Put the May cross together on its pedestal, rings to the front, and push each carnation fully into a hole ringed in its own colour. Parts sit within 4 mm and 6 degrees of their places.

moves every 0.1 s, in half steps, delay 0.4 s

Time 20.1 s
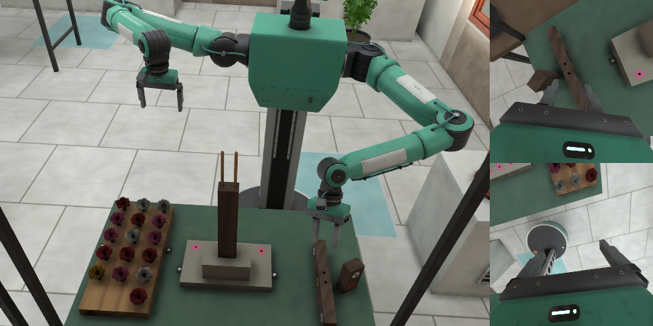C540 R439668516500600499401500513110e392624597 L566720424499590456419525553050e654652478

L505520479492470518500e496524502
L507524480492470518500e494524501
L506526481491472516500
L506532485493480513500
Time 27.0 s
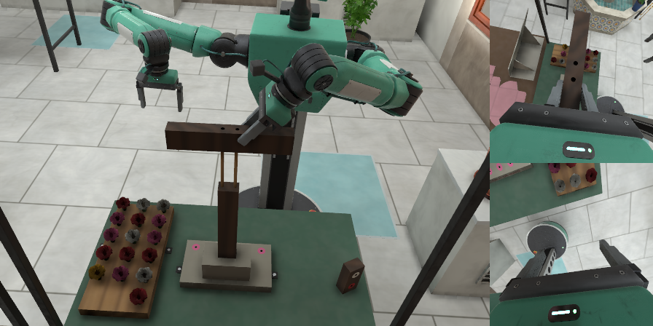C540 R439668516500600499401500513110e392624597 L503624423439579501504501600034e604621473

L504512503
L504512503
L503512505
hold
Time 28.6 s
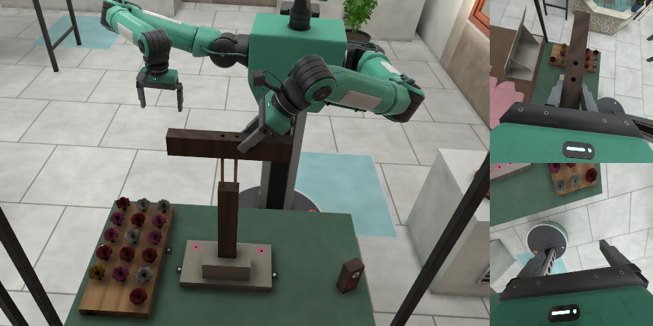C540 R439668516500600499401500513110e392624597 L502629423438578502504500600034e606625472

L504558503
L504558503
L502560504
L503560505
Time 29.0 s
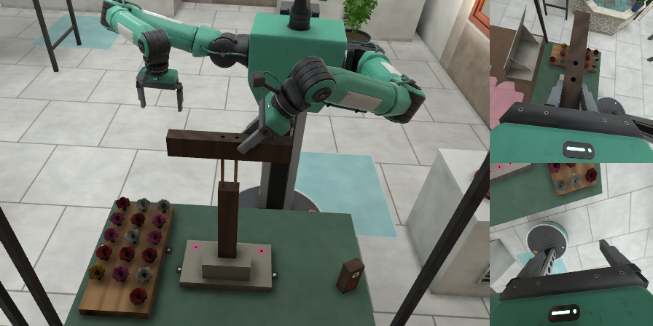C540 R439668516500600499401500513110e392624597 L502631424438578502504500600034e607625471

L504554503
L504548503
L504534503
L504522503
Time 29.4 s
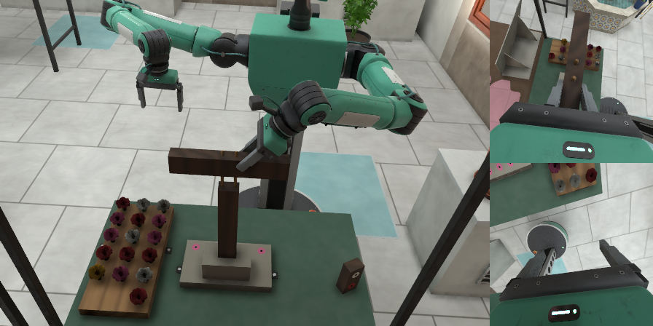C540 R439668516500600499401500513110e392624597 L502644423438578502504500600034e610633470

L504506503
hold
hold
hold
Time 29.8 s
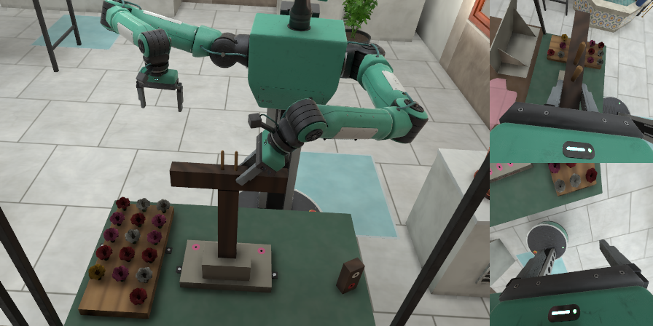C540 R439668516500600499401500513110e392624597 L502654423438578502504500600034e612639469

L503502501500500500520
hold
L502500504
hold
L506494503
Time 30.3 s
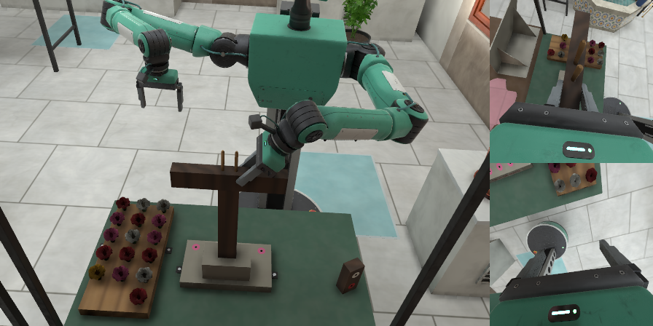C540 R439668516500600499401500513110e392624597 L503654423438578502504500600034e613640469

L523478501500504500500
L547466499500508500500
L579476495499514498500
L605498495498522496526
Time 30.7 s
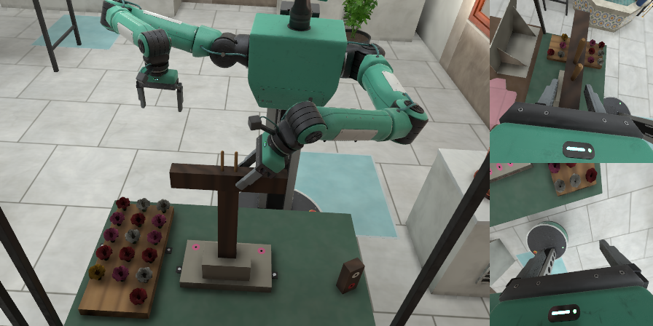C540 R439668516500600499401500513110e392624597 L502655423438578502504500600054e613640469

L617520493498526496500
L615530494498528496500
L612540496498530496500
L611542494498530496500
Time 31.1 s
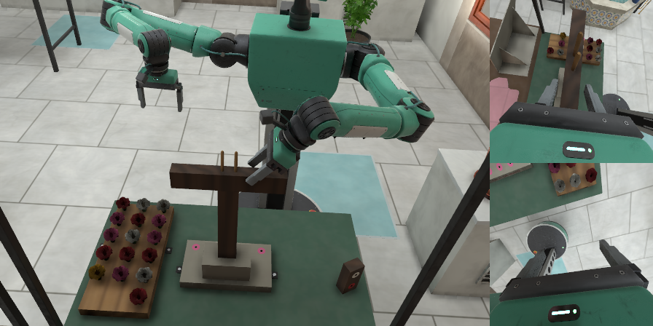C540 R439668516500600499401500513110e392624597 L511651423438579505509501600054e618639469

L608548493498530496500
L607552492497532495500
L601564493497534495500
L596570493497534495500
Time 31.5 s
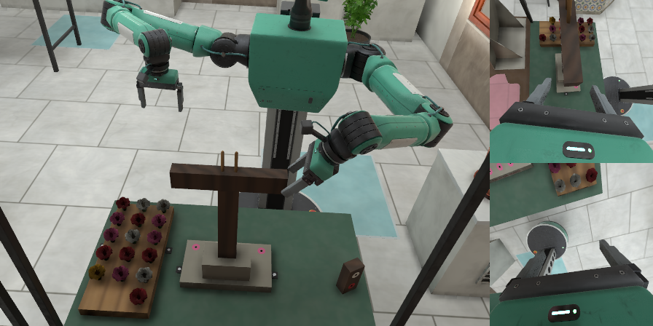C540 R439668516500600499401500513110e392624597 L535656421442580515528502596080e632644471

L589580492497534495500
L580586493497536495500
L569596492497536495500
L560600492497536495500
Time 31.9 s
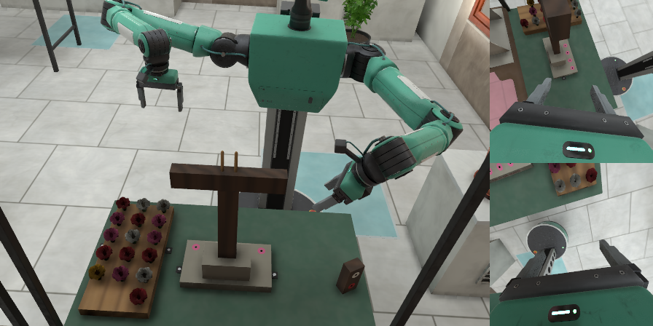C540 R439668516500600499401500513110e392624597 L556668419450582526550503587080e642650473

L553604492497534495500
L546602493495532496500
L542598493496530497500
L537592496498528496500
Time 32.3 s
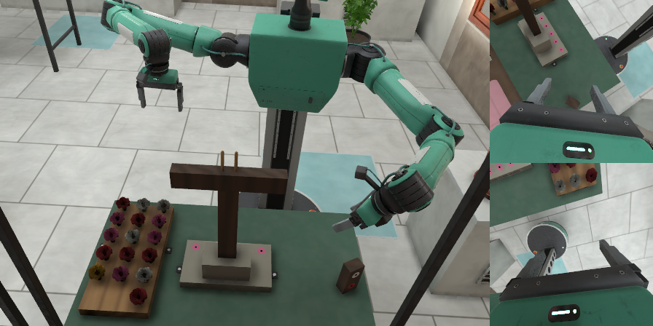C540 R439668516500600499401500513110e392624597 L573686417460584536570502571080e645656475

L528578496498520496500
L517562498496512497500
L509534500497506499500
hold
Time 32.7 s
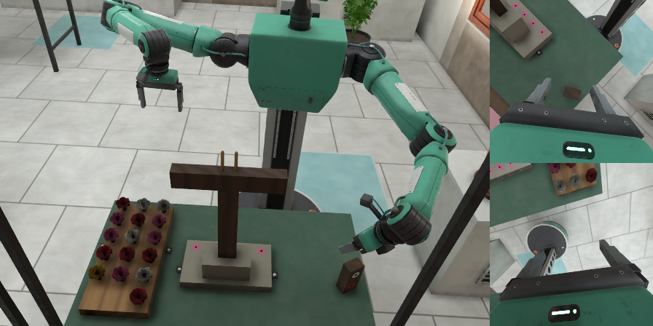C540 R439668516500600499401500513110e392624597 L583708415472586543585501553080e642663475

hold
hold
hold
hold
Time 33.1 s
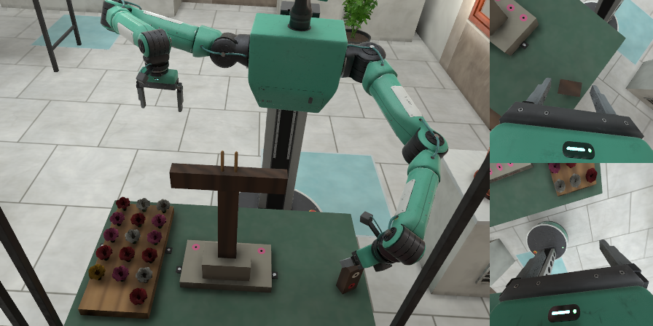C540 R439668516500600499401500513110e392624597 L586721414478587545590500544080e638668475

L501498502
hold
L501498502
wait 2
L501516502
L501532502
L502542504
L503540501
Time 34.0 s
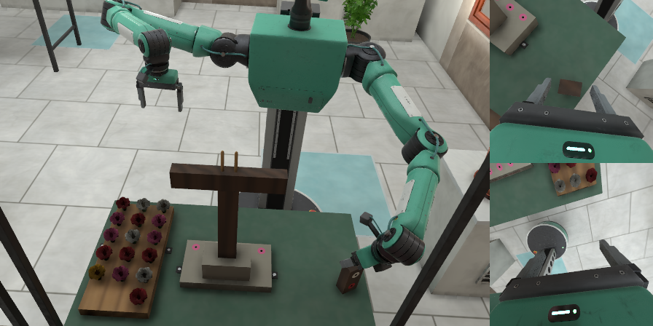C540 R439668516500600499401500513110e392624597 L586721414478587545590500544080e638668474

L501540502
L501534502
L502520504
hold
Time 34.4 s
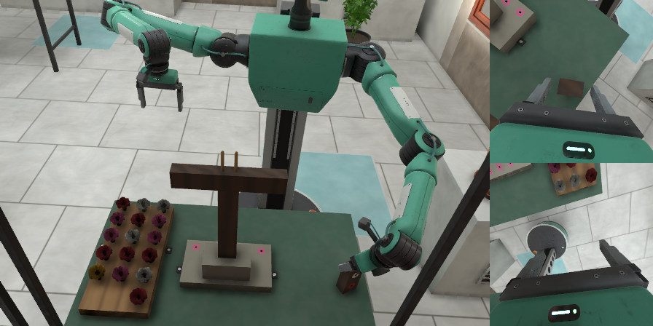C540 R439668516500600499401500513110e392624597 L586727414478587545590500544080e637670475

hold
L503498501500500500460
L501498502500500500460
L501498502500502500460
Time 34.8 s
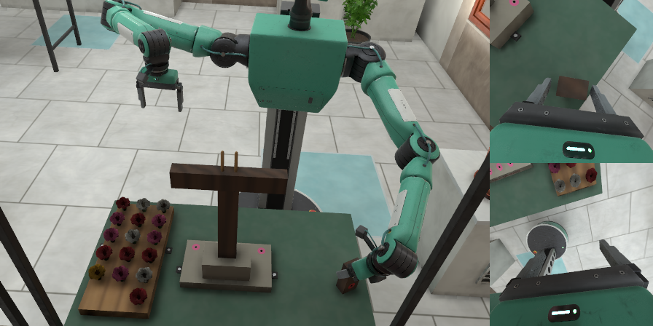C540 R439668516500600499401500513110e392624597 L586734414478587545590500544080e635673475

L502498504500502500490
L502498504500500500490
L502498504500500500490
hold
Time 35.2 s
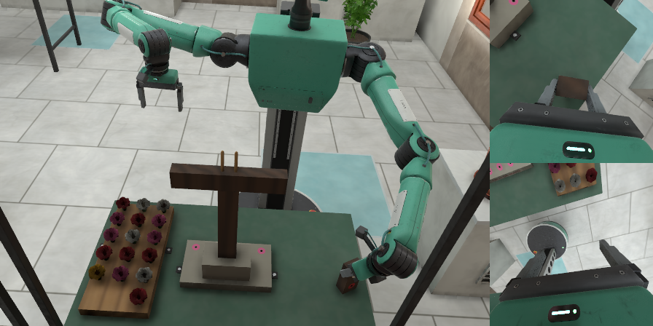C540 R439668516500600499401500513110e392624597 L586734414478587545590500544052e634673475

hold
hold
hold
L501472502500498500500
L498444501500494500500
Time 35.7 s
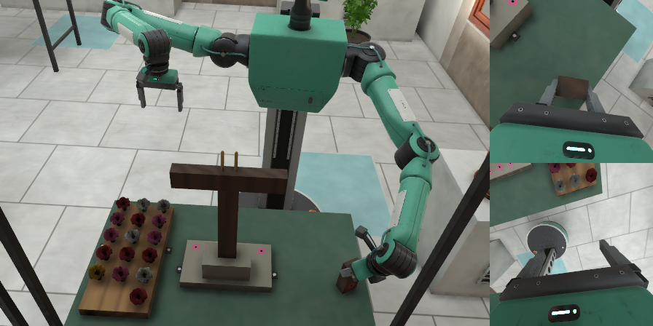C540 R439668516500600499401500513110e392624597 L586734414479587545590500543052e634673475

L493418499500488500500
L487408498500480500500
L481400494500474500500e516454496
L478398494500470500500
L476394493500468500500
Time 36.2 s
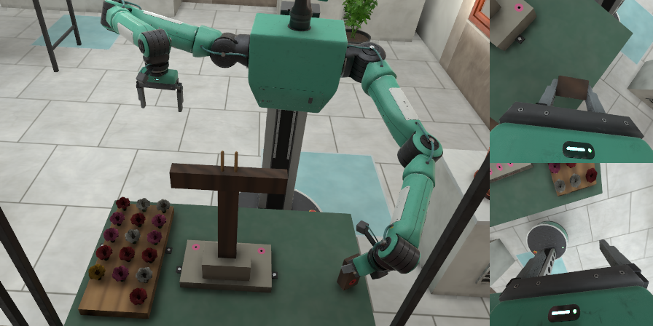C540 R439668516500600499401500513110e392624597 L586727414478587544589500546052e636671475

L473392492501464502500
L472390490499462503500
L472388490499462503500
L472386490500462500500
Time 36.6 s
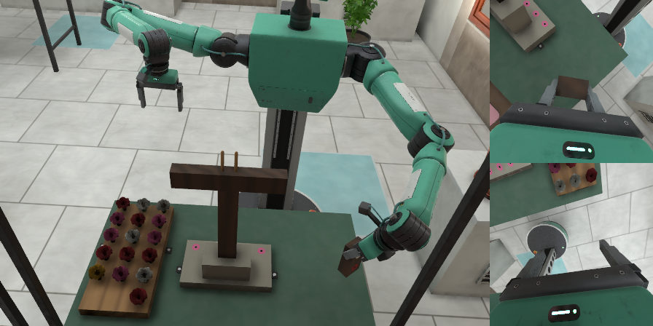C540 R439668516500600499401500513110e392624597 L581707412470587539579499562052e641662474

L472386490500462500500
L472388490500462500500
L472388490501462502500
L470390491501460502500
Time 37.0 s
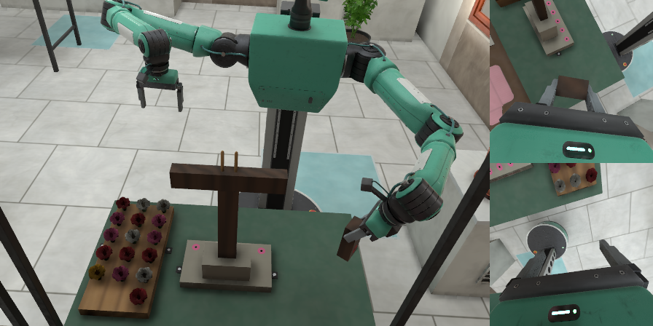C540 R439668516500600499401500513110e392624597 L575684410460587529559500581052e643654474

L470394491498460501500
L469400494498460501500
L468404495500460500500
L464410497500460500500
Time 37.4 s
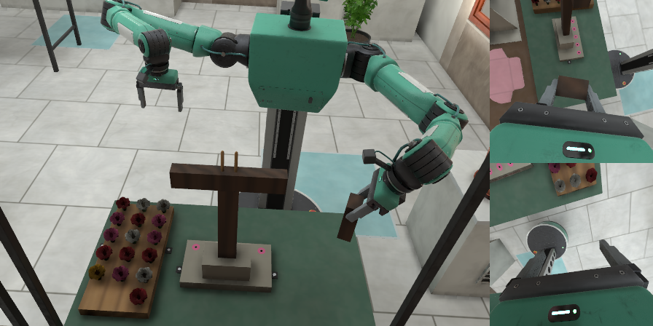C540 R439668516500600499401500513110e392624597 L569661407453587518535500594052e642643473

L461418499500462500500
L460426501498462501500
L459430504498460501500
L458436507500460500500
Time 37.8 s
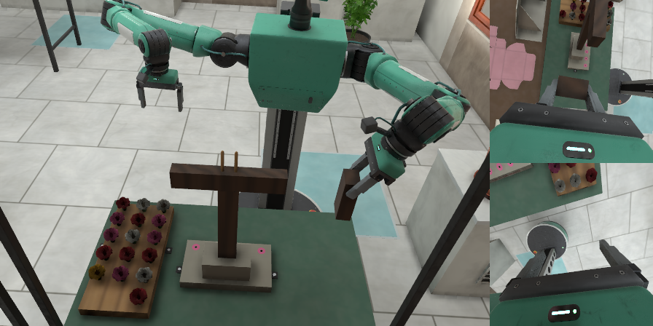C540 R439668516500600499401500513110e392624597 L562640406450587503506500600052e640632474

L456442508501460502500
L453450510498462501500
L451454511498462501500
L449462514500460500500
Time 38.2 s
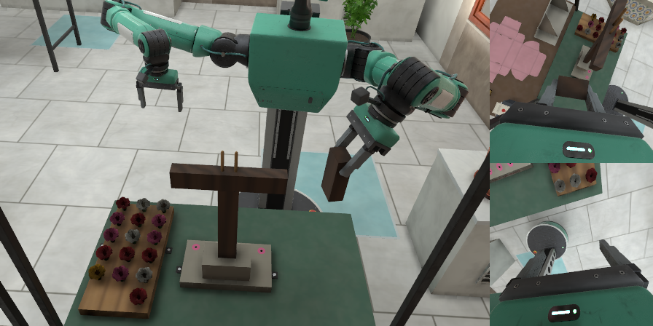C540 R439668516500600499401500513110e392624597 L553625406452587489478500598052e635622474

L448466517500460500500
L444472519498460501500
L444480522498462501500
L442484523500462500500
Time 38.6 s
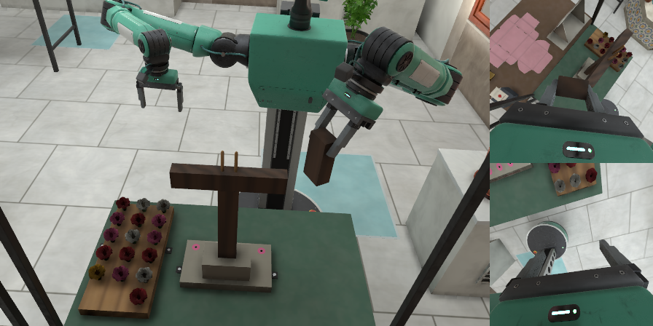C540 R439668516500600499401500513110e392624597 L542616407456587475452500587052e628614475

L442486523501460502500
L441488525501460502500
L441488525498460501500
L441488525498460501500
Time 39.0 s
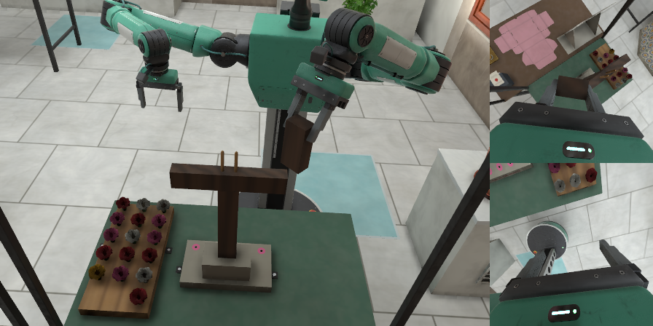C540 R439668516500600499401500513110e392624597 L530611411465586464429501570052e619607477

L441488525500462500500
L444490526500462500500
L445490525500462500500
L447494524498464501500
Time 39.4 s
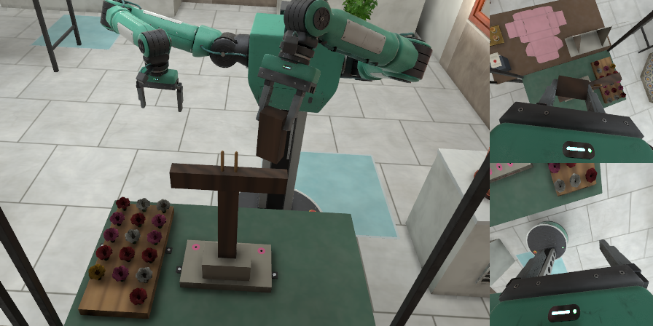C540 R439668516500600499401500513110e392624597 L517609415476586455412500547052e606601480

L452498524500468500500
L463508520500474500500
L476518515500482500500
L490516508498490501500
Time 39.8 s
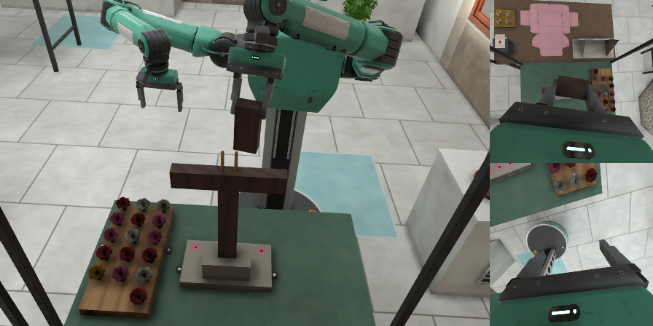C540 R439668516500600499401500513110e392623597 L504607420489587451402500521052e589596486

hold
hold
hold
hold
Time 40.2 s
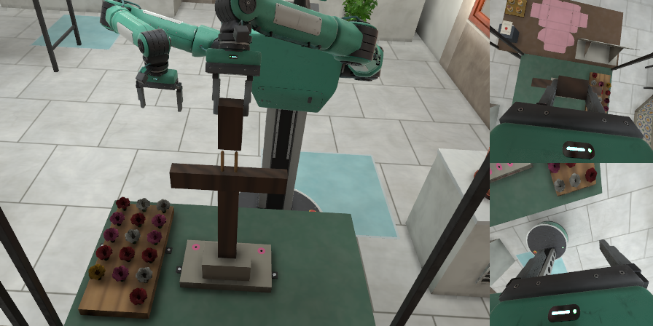C540 R438668517500600499401500513110e392623597 L496610423498586450400500504052e575596491

hold
L504504503
L504512503
L505516502502500499500
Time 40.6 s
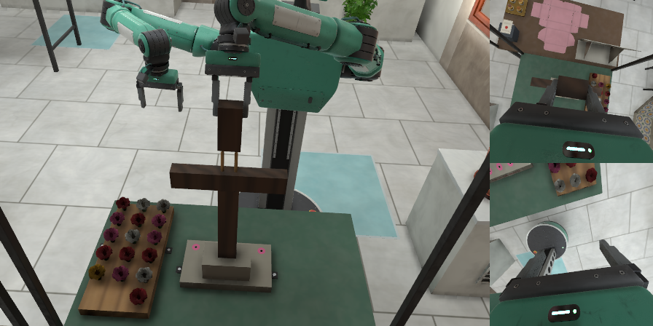C540 R439668516500600499401500513110e392623597 L496610423498586449400500503052e575597491

L505514504
L503512505
L503510505
L504506503
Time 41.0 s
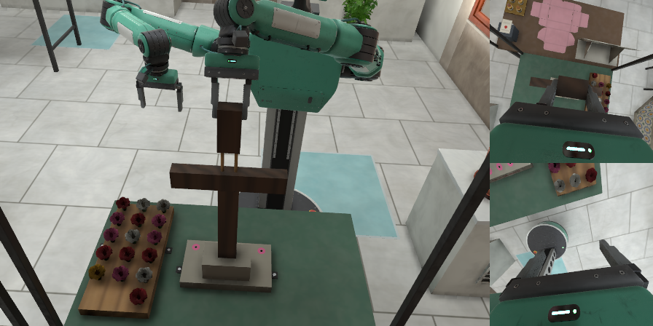C540 R439668516500600499401500513110e392623597 L496612423498586449400500504052e576597490

hold
hold
hold
hold
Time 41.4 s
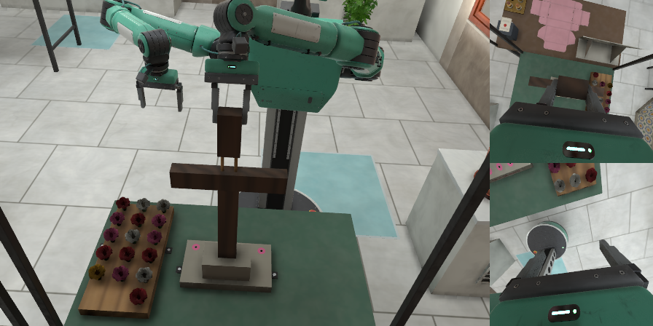C540 R439668516500600499401500513110e392623597 L496615423498587450400500503052e577598489

L505498504
L506498506
hold
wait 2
L504520503
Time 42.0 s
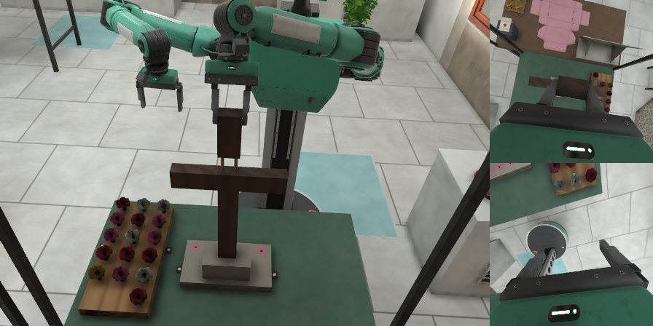C540 R439668516500600499401500513110e392623597 L496615423499587450400500504052e577598489

L504542503
L505554502
L504548503
L503538505
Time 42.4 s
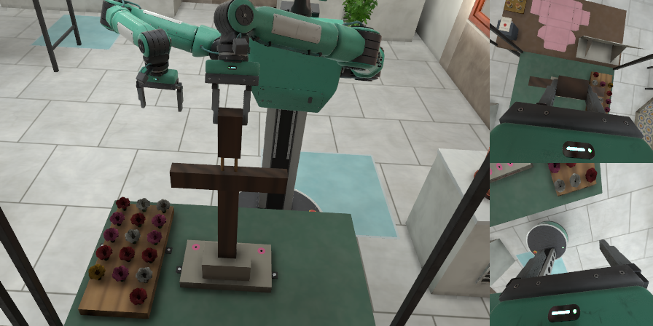C540 R439668516500600499401500513110e392623597 L496616423498587450400500504052e577598489

L505522504
L505508504
hold
hold
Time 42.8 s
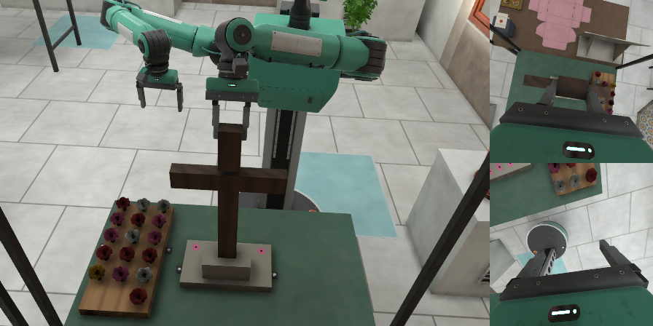C540 R439668516500600499401500513110e392623597 L496626423498587450400500503052e581602485

hold
L503502501500500500520
hold
hold
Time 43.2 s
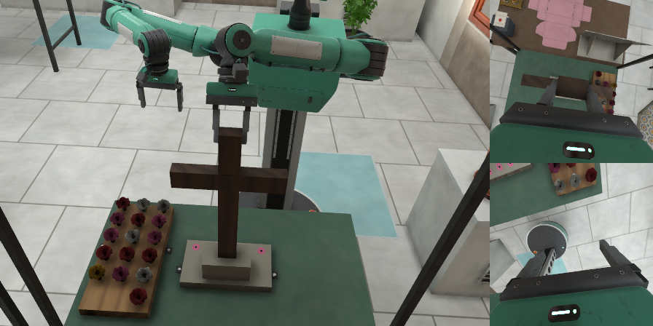C540 R439668517500600499401500513110e392623597 L496628423498586450400500503052e582603484

hold
L503492505
L505472513
L506446524
L515420535
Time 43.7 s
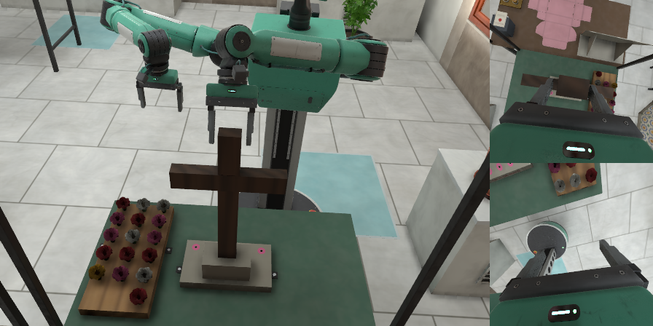C540 R439668516500600499401500513110e392623597 L496629423499586450400500503072e582604484

L528412544
L559438541
L588476532
L606510515
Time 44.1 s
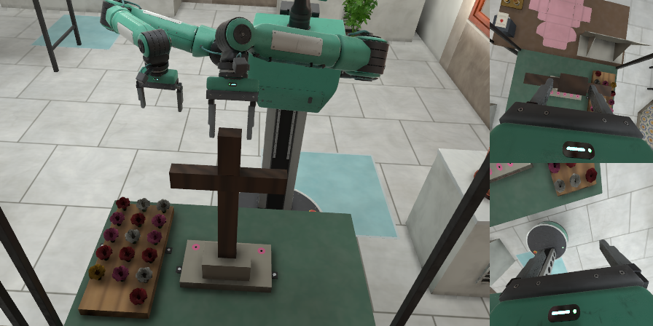C540 R439668516500600499401500513110e392623597 L497624425499586450400500503072e582601485

L611530508
L609540504
L607542503
L606542501
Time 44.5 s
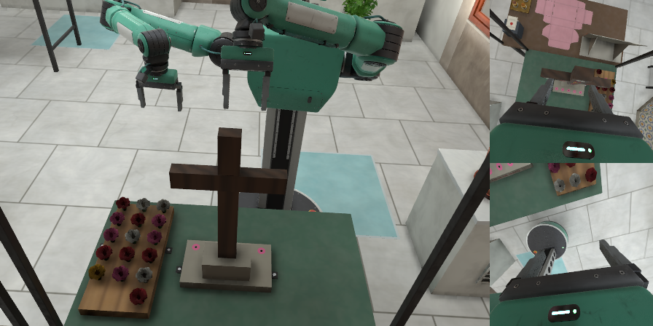C540 R438668517500600499401500513110e392623597 L506611433498586449400500504072e593594486

L606544499
L606546499
L602544499e595530507
L584536500e576524511
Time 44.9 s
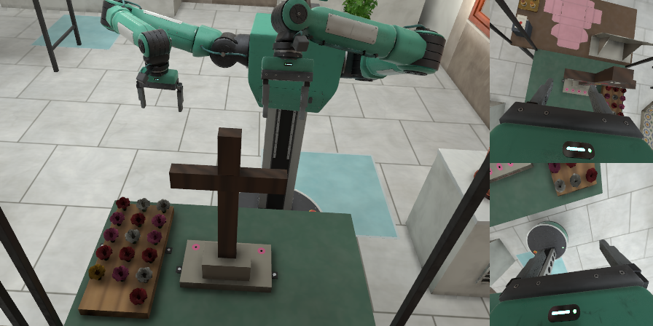C540 R439668516500600499401500513110e392624597 L529618434498586449400500504072e617597482

L560524501
L533512502
hold
hold
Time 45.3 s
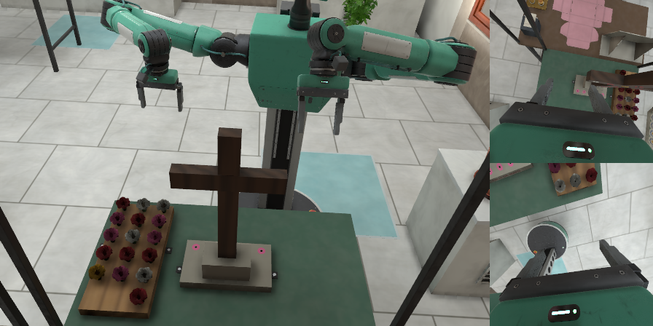C540 R439668516500600499401500513110e392624597 L550628433498586449400500504072e639604482

hold
hold
hold
hold
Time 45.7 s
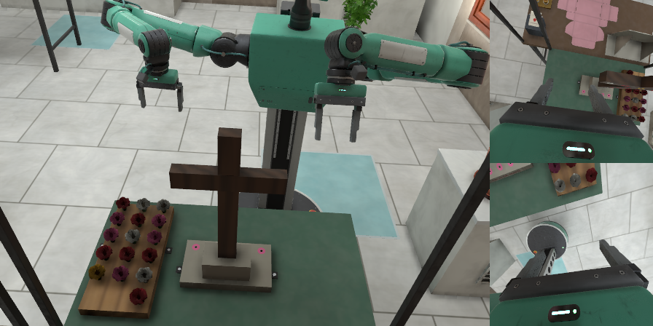C540 R439668516500600499401500513110e392624597 L558631433498586449400500504072e647606484

L503498501
hold
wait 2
B499499504
B495495515
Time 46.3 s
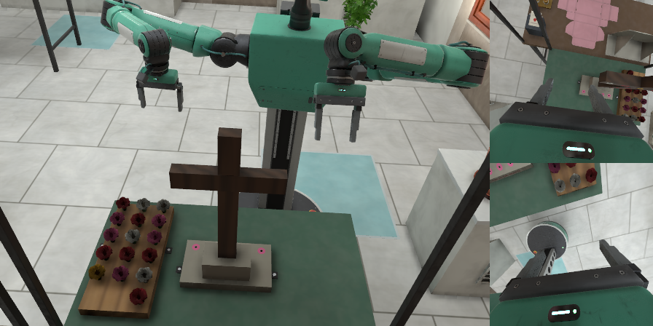C540 R439668516500600499401500513110e392624597 L558631433499586449400500503072e647606484

B490488531
B485482546
B481478558
B478475567
B477472572
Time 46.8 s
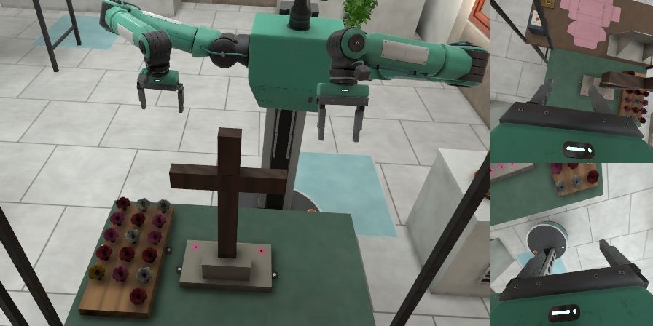C540 R440668514500600499400500510110e392624595 L562632434500586449400500501072e648606486

B477472573
B478474568
B481478560
B485482549
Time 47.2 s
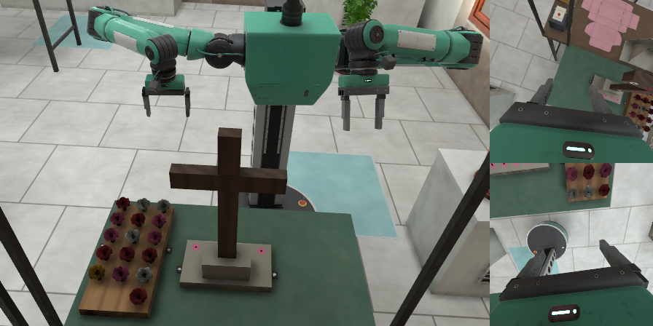C540 R447668505500600499400500492110e386624578 L580631447509586450401500483072e656606510

B489487535
B494494518
hold
hold
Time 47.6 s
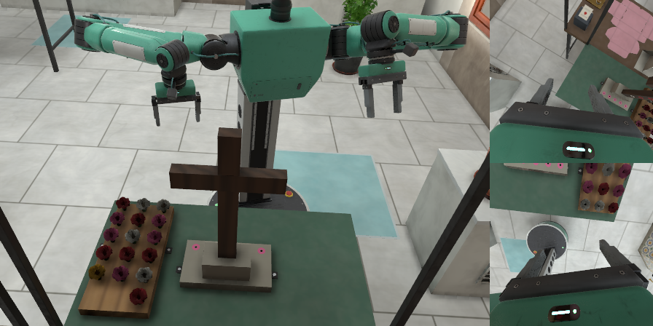C540 R455668496500600499403500474110e382624555 L597631464518586452406500465072e660606542

hold
hold
hold
R483516493496504500460e492532502 L500498504
